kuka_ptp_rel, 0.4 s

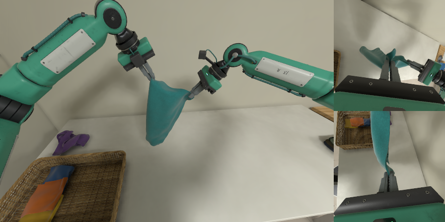R joints 106 52 -88 103 -64 66 -43, 602 -156 391, 19 59 -79, 97 -1 22, 3. L joints 100 25 -63 93 93 -91 -102, 605 14 478, 27 -42 -87, 5 -89 45, 4. Torso joints 639. Base. Head -5 36. Camera 143 -9 646, 80 -7 -59, -9 -100 0

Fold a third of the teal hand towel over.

R: PTP_REL {A1 4.74, A2 -4.82, A3 -1.66, A4 -4.87, A5 -7.32, A6 4.64, A7 2.73}
R: GRIP(0.4)
L: PTP_REL {A1 -0.26, A2 -0.19, A3 -1.44, A4 -2.61, A5 -4.63, A6 1.64, A7 11.23}
L: GRIP(0.0)
